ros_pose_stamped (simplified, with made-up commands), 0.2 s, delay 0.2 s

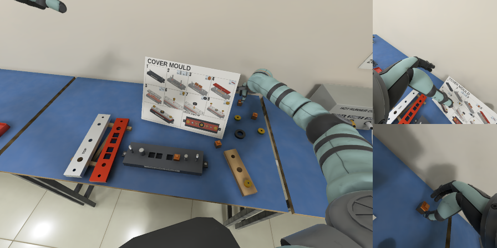R 634 -481 54, 3 -2 -100, 89 -46 3, 36, tips 12 15 104, 20 64 105, 5 64 105. L 461 98 511, 41 -75 -52, -86 -51 7, 81, tips 13 10 103, 18 -89 104, 3 -89 105. Base. Head -16 45. Camera 127 -23 580, 60 -19 -77, -27 -96 3
right_pose: {position: {x: 0.6343, y: -0.4815, z: 0.0542}, orientation: {x: 0.854, y: 0.520, z: 0.007, w: 0.013}}
right_gripper: {position: 0.0360}
right_thumb: {thumb_x: 0.0123, thumb_y: 0.0150, thumb_z: 0.1043}
right_index: {index_x: 0.0200, index_y: 0.0637, index_z: 0.1054}
right_middle: {middle_x: 0.0050, middle_y: 0.0636, middle_z: 0.1054}
left_pose: {position: {x: 0.4606, y: 0.0976, z: 0.5107}, orientation: {x: 0.767, y: -0.414, z: 0.410, w: 0.268}}
left_gripper: {position: 0.0806}
left_thumb: {thumb_x: 0.0127, thumb_y: 0.0103, thumb_z: 0.1033}
left_index: {index_x: 0.0178, index_y: -0.0890, index_z: 0.1043}
left_middle: {middle_x: 0.0034, middle_y: -0.0895, middle_z: 0.1053}
base: {forward: 0.0000, left: 0.0000, turn_left: 0.000}
head: {pan: -0.277, tilt: 0.781}

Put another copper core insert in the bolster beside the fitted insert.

right_pose: {position: {x: 0.6352, y: -0.4820, z: 0.0294}, orientation: {x: 0.854, y: 0.520, z: 0.007, w: 0.014}}
right_gripper: {position: 0.0362}
right_thumb: {thumb_x: 0.0124, thumb_y: 0.0148, thumb_z: 0.1044}
right_index: {index_x: 0.0200, index_y: 0.0634, index_z: 0.1054}
left_pose: {position: {x: 0.4608, y: 0.0976, z: 0.5106}, orientation: {x: 0.767, y: -0.415, z: 0.410, w: 0.268}}
